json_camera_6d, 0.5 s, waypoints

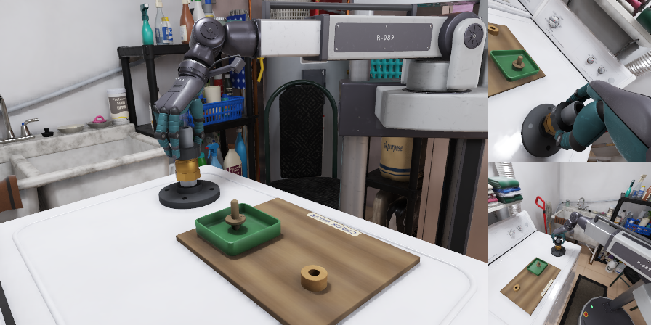R -116 -31 712, 5 95 30, -56 28 -78, 52, tips 15 15 122, 24 82 123, 6 82 123, -8 30 74, -17 31 65. Camera 287, -4 -95 -30
{"arm": {"position": [-0.116, -0.031, 0.712], "rotation": [0.825, 0.126, -0.551, -0.562, 0.277, -0.779], "gripper": 0.052, "thumb": [0.015, 0.015, 0.122], "index": [0.024, 0.082, 0.123], "middle": [0.006, 0.082, 0.123], "ring": [-0.008, 0.030, 0.074], "little": [-0.017, 0.031, 0.065]}}

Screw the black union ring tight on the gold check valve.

{"arm": {"position": [-0.116, -0.030, 0.712], "rotation": [-0.149, 0.297, -0.943, -0.988, -0.001, 0.156], "gripper": 0.037, "thumb": [0.017, 0.031, 0.119], "index": [0.023, 0.073, 0.123], "middle": [0.006, 0.070, 0.121], "ring": [-0.008, 0.028, 0.067], "little": [-0.016, 0.031, 0.059]}}
